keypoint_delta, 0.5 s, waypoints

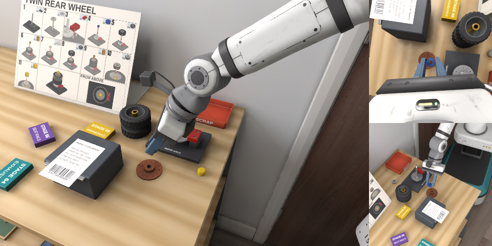R -54 419 429, -47 88 7, 16 0 99, 23. Camera 492, 3 63 77, 100 -4 0

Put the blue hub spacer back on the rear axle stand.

R546410558506499543505499496
